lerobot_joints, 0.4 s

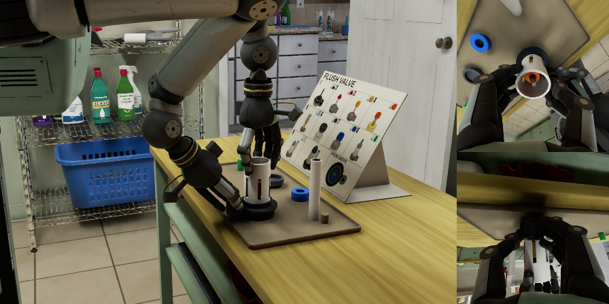R joints 97 -2 -132 128 -60 -58 103, 411 13 54, 59 26 -76, -40 91 0, 29, tips 0 -22 145, 23 18 146, 0 25 147, -23 18 146. L joints 116 10 -129 108 -50 15 -126, 472 43 125, 0 -1 -100, -65 -76 1, 50, tips 0 35 145, 23 -25 146, 0 -33 147, -23 -25 146. Torso joints 666. Base. Camera 269 -998 469, 13 95 -29, 99 -13 -1
{"right_j1.pos": 97.2, "right_j2.pos": -2.4, "right_j3.pos": -131.6, "right_j4.pos": 127.8, "right_j5.pos": -60.2, "right_j6.pos": -57.7, "right_j7.pos": 103.2, "right_grip.pos": 23, "right_thumb_x.pos": 0.0, "right_thumb_y.pos": -22.1, "right_thumb_z.pos": 145.2, "right_index_x.pos": 23.0, "right_index_y.pos": 18.3, "right_index_z.pos": 146.3, "right_middle_x.pos": 0.0, "right_middle_y.pos": 24.7, "right_middle_z.pos": 147.5, "right_ring_x.pos": -23.0, "right_ring_y.pos": 17.8, "right_ring_z.pos": 145.8, "left_j1.pos": 116.4, "left_j2.pos": 9.6, "left_j3.pos": -128.6, "left_j4.pos": 107.8, "left_j5.pos": -50.3, "left_j6.pos": 15.3, "left_j7.pos": -126.1, "left_grip.pos": 40, "left_thumb_x.pos": 0.0, "left_thumb_y.pos": 34.8, "left_thumb_z.pos": 144.7, "left_index_x.pos": 23.0, "left_index_y.pos": -24.7, "left_index_z.pos": 146.2, "left_middle_x.pos": 0.0, "left_middle_y.pos": -33.3, "left_middle_z.pos": 146.7, "left_ring_x.pos": -23.0, "left_ring_y.pos": -24.7, "left_ring_z.pos": 145.9, "t1.pos": 665.9, "forward.pos": 0.0, "left.pos": 0.0, "turn_left.pos": 0.0}

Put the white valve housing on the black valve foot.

{"right_j1.pos": 97.3, "right_j2.pos": -2.3, "right_j3.pos": -131.5, "right_j4.pos": 127.8, "right_j5.pos": -60.1, "right_j6.pos": -57.6, "right_j7.pos": 103.1, "right_grip.pos": 11, "right_thumb_x.pos": 0.0, "right_thumb_y.pos": -17.2, "right_thumb_z.pos": 143.2, "right_index_x.pos": 23.0, "right_index_y.pos": 18.2, "right_index_z.pos": 146.3, "right_middle_x.pos": 0.0, "right_middle_y.pos": 15.5, "right_middle_z.pos": 144.5, "right_ring_x.pos": -23.0, "right_ring_y.pos": 17.2, "right_ring_z.pos": 145.7, "left_j1.pos": 118.9, "left_j2.pos": 7.2, "left_j3.pos": -132.4, "left_j4.pos": 108.2, "left_j5.pos": -45.5, "left_j6.pos": 16.6, "left_j7.pos": -157.2, "left_grip.pos": 28, "left_thumb_x.pos": 0.0, "left_thumb_y.pos": 13.4, "left_thumb_z.pos": 139.5, "left_index_x.pos": 23.0, "left_index_y.pos": -15.0, "left_index_z.pos": 143.9, "left_middle_x.pos": 0.0, "left_middle_y.pos": -14.9, "left_middle_z.pos": 142.8, "left_ring_x.pos": -23.0, "left_ring_y.pos": -16.1, "left_ring_z.pos": 143.9, "t1.pos": 665.6, "forward.pos": -0.1, "left.pos": 0.0, "turn_left.pos": 0.0}
